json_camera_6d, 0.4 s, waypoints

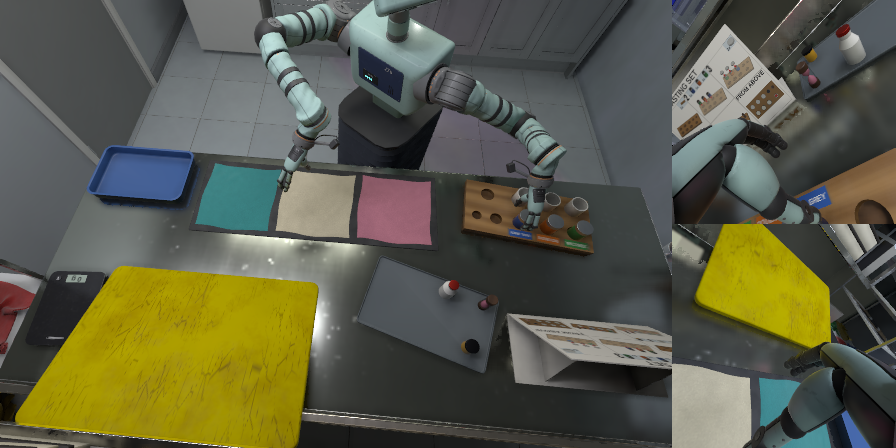R -117 -137 1024, -1 44 90, -68 65 -33, 81, tips 13 -10 103, 18 89 104, 3 90 105. L 567 -25 1049, -1 43 90, -7 -90 43, 68, tips 13 1 104, 18 -80 105, 3 -80 105. Base. Camera 1055, 1 -44 -90
{"right": {"position": [-0.117, -0.137, 1.024], "rotation": [0.733, 0.616, -0.288, -0.680, 0.655, -0.330], "gripper": 0.081, "thumb": [0.013, -0.010, 0.103], "index": [0.018, 0.089, 0.104], "middle": [0.003, 0.090, 0.105]}, "left": {"position": [0.567, -0.025, 1.049], "rotation": [-0.997, 0.061, -0.038, -0.072, -0.901, 0.427], "gripper": 0.068, "thumb": [0.013, 0.001, 0.104], "index": [0.018, -0.080, 0.105], "middle": [0.003, -0.080, 0.105]}, "base": [0.000, 0.000, 0.000]}

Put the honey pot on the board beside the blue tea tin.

{"right": {"position": [-0.118, -0.137, 1.024], "rotation": [0.733, 0.616, -0.289, -0.680, 0.655, -0.329], "gripper": 0.081, "thumb": [0.013, -0.010, 0.103], "index": [0.018, 0.089, 0.104], "middle": [0.003, 0.090, 0.105]}, "left": {"position": [0.480, 0.087, 0.980], "rotation": [-1.000, -0.004, -0.012, -0.002, -0.896, 0.444], "gripper": 0.069, "thumb": [0.013, 0.002, 0.104], "index": [0.018, -0.080, 0.105], "middle": [0.003, -0.080, 0.105]}, "base": [0.000, 0.000, 0.000]}
